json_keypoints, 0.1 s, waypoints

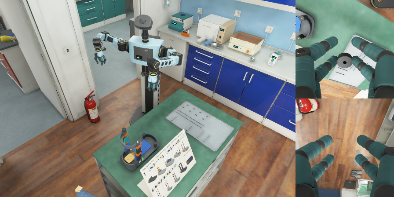R 253 -401 293, 0 0 -100, 26 97 0, 37, tips 19 -27 132, 19 27 131, -19 27 131, -19 -27 131. L 572 247 379, 0 0 -100, -100 -1 0, 20, tips 19 18 131, 19 -18 131, -19 -18 131, -19 19 131. Base. Camera 1669 595 1314, -70 -25 -67, -33 94 -1
{"right": {"points": [252.5, -401.3, 413.2, 245.3, -428.7, 293.2, 260.0, -373.6, 293.3], "thumb": [18.6, -26.6, 131.5], "index": [18.6, 26.6, 130.9], "middle": [-18.6, 26.7, 131.2], "ring": [-18.6, -26.8, 131.3]}, "left": {"points": [572.0, 247.3, 499.2, 551.6, 247.1, 379.2, 591.9, 247.7, 379.1], "thumb": [18.5, 18.1, 131.1], "index": [18.6, -18.3, 131.1], "middle": [-18.6, -18.5, 131.0], "ring": [-18.6, 19.0, 131.2]}, "base": [0.0, 0.0, 0.000]}

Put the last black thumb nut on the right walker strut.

{"right": {"points": [252.4, -401.1, 413.2, 245.4, -428.9, 293.2, 260.3, -373.0, 293.3], "index": [18.6, 27.7, 131.4], "middle": [-18.6, 26.8, 131.2], "ring": [-18.6, -26.8, 131.2]}, "left": {"points": [571.6, 247.0, 499.0, 551.9, 246.8, 378.9, 592.5, 247.4, 379.1], "thumb": [18.5, 18.7, 131.3], "index": [18.6, -18.6, 131.1], "middle": [-18.6, 1.2, 122.9], "ring": [-18.6, -3.0, 122.2]}, "base": [5.3, -2.6, 0.004]}
